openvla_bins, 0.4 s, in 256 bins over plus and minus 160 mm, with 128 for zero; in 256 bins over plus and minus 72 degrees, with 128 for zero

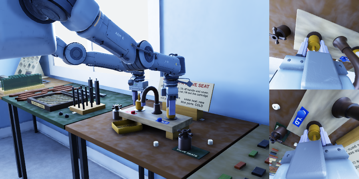R 173 102 1240, 3 97 23, -8 -23 97, 41. L 26 73 1388, 4 97 23, 79 10 -60, 41. Base. Camera 496, -4 -97 -23

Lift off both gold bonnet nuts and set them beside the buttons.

128 123 127 128 128 128 82 128 123 127 128 113 125 82 128 128 128
